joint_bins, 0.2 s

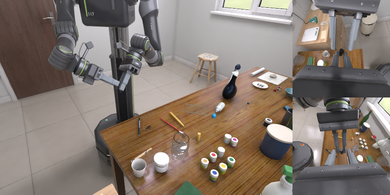R joints 61 -17 31 53 -90 -118, 553 195 290, -38 72 -58, 67 65 37, 36. L joints 10 12 118 24 -83 -42, 541 219 265, 64 -26 -72, -67 -65 -36, 13. Torso joints 846. Camera 1149 444 626, -83 -16 -54, -19 98 0

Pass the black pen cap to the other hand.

127 126 127 126 132 128 83 128 128 128 128 128 128 0 128
